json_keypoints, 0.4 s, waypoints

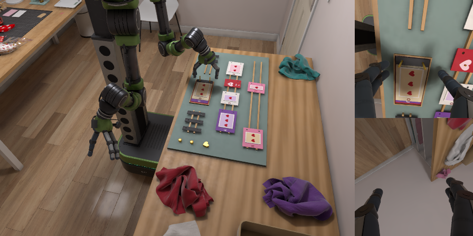R 119 -687 160, 16 -74 -65, 90 -16 41, 126, tips 0 -75 146, 12 74 147, -12 74 147. L 403 -24 72, -1 0 -100, 100 3 -1, 100, tips 0 60 145, 12 -58 147, -12 -58 147. Base. Camera 574 -1153 985, -20 64 -74, 97 25 -4
{"right": {"points": [99.7, -598.6, 238.3, 53.4, -675.3, 130.2, 184.6, -699.4, 189.7], "thumb": [0.0, -74.8, 145.6], "index": [11.5, 73.6, 146.7], "middle": [-11.5, 73.6, 146.7]}, "left": {"points": [404.1, -23.9, 192.1, 463.4, -22.8, 71.7, 343.1, -26.1, 72.6], "thumb": [0.0, 59.5, 145.4], "index": [11.5, -57.8, 146.8], "middle": [-11.5, -58.3, 146.8]}, "base": [0.0, 0.0, 0.000]}

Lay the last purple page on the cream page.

{"right": {"points": [100.0, -599.0, 238.1, 53.6, -675.7, 129.9, 184.8, -699.8, 189.5]}, "left": {"points": [489.4, -160.9, 225.7, 549.5, -159.7, 105.4, 428.4, -162.1, 105.9], "thumb": [0.0, 59.8, 145.3], "index": [11.5, -58.5, 146.8], "middle": [-11.5, -59.0, 146.8]}}
